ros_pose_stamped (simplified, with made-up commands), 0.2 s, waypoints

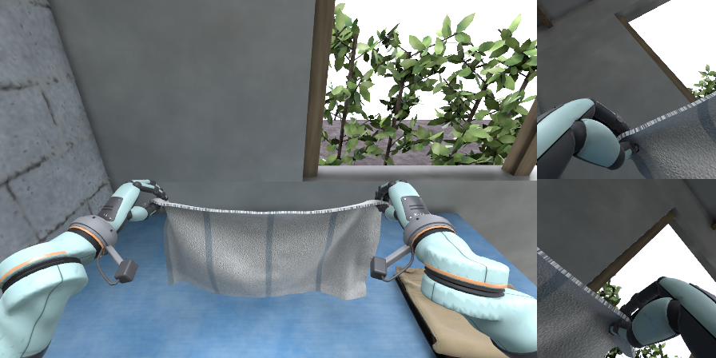R 519 -214 1207, 81 0 -58, 58 0 81, 0, tips 16 33 104, 18 44 105, 3 38 105. L 521 206 1205, 77 -34 -54, -57 0 -82, 0, tips 13 -38 102, 18 -43 104, 7 -46 104. Base. Head 0 26. Camera 113 0 1478, 88 0 -48, 0 -100 0
right_pose: {position: {x: 0.5192, y: -0.2136, z: 1.2066}, orientation: {x: 0.630, y: 0.628, z: 0.323, w: 0.325}}
right_gripper: {position: 0.0000}
right_thumb: {thumb_x: 0.0164, thumb_y: 0.0331, thumb_z: 0.1041}
right_index: {index_x: 0.0175, index_y: 0.0445, index_z: 0.1048}
right_middle: {middle_x: 0.0035, middle_y: 0.0379, middle_z: 0.1048}
left_pose: {position: {x: 0.5208, y: 0.2057, z: 1.2053}, orientation: {x: -0.561, y: 0.673, z: -0.432, w: 0.213}}
left_gripper: {position: 0.0000}
left_thumb: {thumb_x: 0.0131, thumb_y: -0.0382, thumb_z: 0.1017}
left_index: {index_x: 0.0181, index_y: -0.0434, index_z: 0.1044}
left_middle: {middle_x: 0.0073, middle_y: -0.0464, middle_z: 0.1043}
base: {forward: 0.0000, left: 0.0000, turn_left: 0.000}
head: {pan: 0.002, tilt: 0.449}

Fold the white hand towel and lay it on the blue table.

right_pose: {position: {x: 0.5204, y: -0.2132, z: 1.1810}, orientation: {x: 0.630, y: 0.627, z: 0.324, w: 0.325}}
right_thumb: {thumb_x: 0.0198, thumb_y: 0.0719, thumb_z: 0.0780}
right_index: {index_x: 0.0155, index_y: 0.0193, index_z: 0.0892}
right_middle: {middle_x: 0.0048, middle_y: 0.0247, middle_z: 0.0958}
left_pose: {position: {x: 0.5219, y: 0.2067, z: 1.1800}, orientation: {x: -0.563, y: 0.674, z: -0.429, w: 0.210}}
left_thumb: {thumb_x: 0.0191, thumb_y: -0.0697, thumb_z: 0.0799}
left_index: {index_x: 0.0155, index_y: -0.0191, index_z: 0.0895}
left_middle: {middle_x: 0.0045, middle_y: -0.0340, middle_z: 0.0977}
base: {forward: 0.0000, left: -0.0001, turn_left: 0.000}
